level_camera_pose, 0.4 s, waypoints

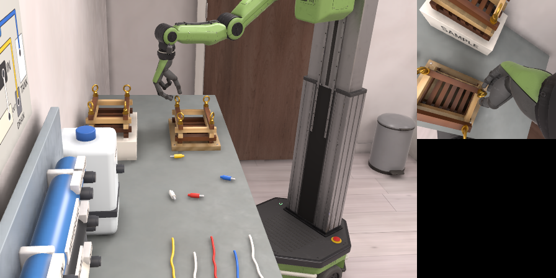R -98 648 1721, 59 80 -1, -80 59 5, 25, tips 15 27 125, 24 67 125, 6 67 125, -10 40 66. Base. Camera 784, 2 43 90, 100 -5 0
R475662680559580499420559505025t500500500i500500500m500500500r500500500 B500500500

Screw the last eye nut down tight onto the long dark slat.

R477662678536582543447557437025t501500500i499500500r500500499
